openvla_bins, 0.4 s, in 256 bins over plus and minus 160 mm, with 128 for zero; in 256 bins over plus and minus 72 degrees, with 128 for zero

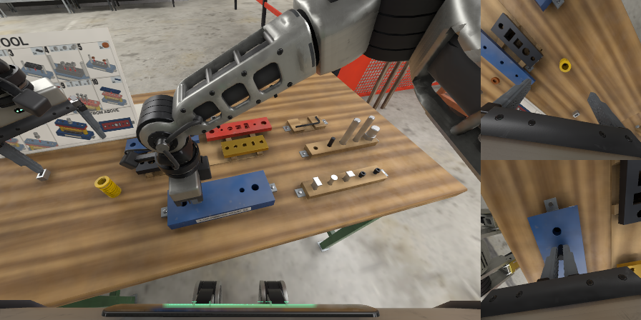R -101 80 405, 0 61 79, -24 -77 60, 11. L -351 -25 365, 0 61 79, -64 60 -47, 110. Base. Head 0 52. Camera 1283, 0 -62 -79

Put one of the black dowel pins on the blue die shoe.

128 129 129 128 128 128 0 128 128 128 128 128 128 255 128 128 128 128 128
